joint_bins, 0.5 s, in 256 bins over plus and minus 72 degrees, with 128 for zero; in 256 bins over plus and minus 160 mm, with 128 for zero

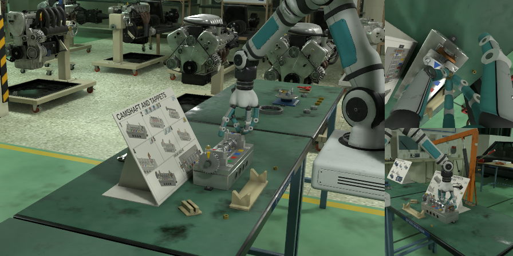R joints 28 23 111 0 47 167, 495 -231 134, 0 0 -100, -97 26 0, 10, tips 0 -13 146, 89 -29 145, 7 10 146, -8 11 146, -89 -29 145. Torso joints 658. Base. Camera -54 1502 674, 38 -88 -29, -92 -40 3

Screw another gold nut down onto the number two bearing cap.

128 128 128 128 128 101 20 129 122 130 128 128 128 132 132 129 124 135 131 128 128 128 128 128 128 128
